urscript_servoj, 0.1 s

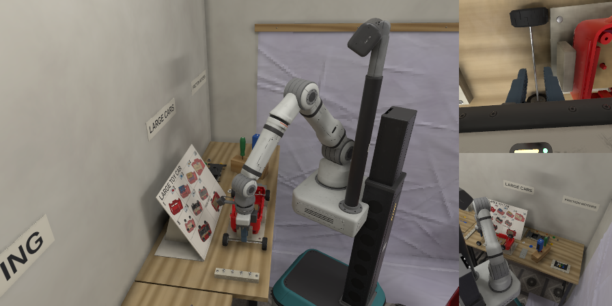R joints -77 37 106 0 37 47, 176 517 50, 0 0 -100, 50 -86 0, 24. Torso joints 482. Camera -390 1251 867, 58 -68 -45, -76 -64 -2
servoj([-1.3439, 0.6461, 1.8494, 0.0069, 0.6437, 0.8127])
rq_move(200)
set_torso([0.482])

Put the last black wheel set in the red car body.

servoj([-1.3452, 0.6560, 1.8501, 0.0071, 0.6327, 0.8136])
